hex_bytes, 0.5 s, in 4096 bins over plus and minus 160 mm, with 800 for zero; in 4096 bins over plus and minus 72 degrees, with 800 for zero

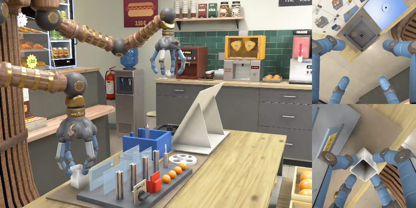R -265 420 1107, 0 100 0, -76 0 66, 41, tips 0 -31 180, 38 0 179, 0 30 180, -38 0 179. L 61 151 1793, 0 100 0, -38 0 -92, 109, tips 0 65 179, 64 0 179, 0 -64 179, -64 0 179. Base. Camera 493, 0 18 98, 100 1 0

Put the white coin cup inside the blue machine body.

7718136257FE80E7F1DCD8008008008008008008008008008008008008008008008008008006FC800800800800800800800800800800800800800800800
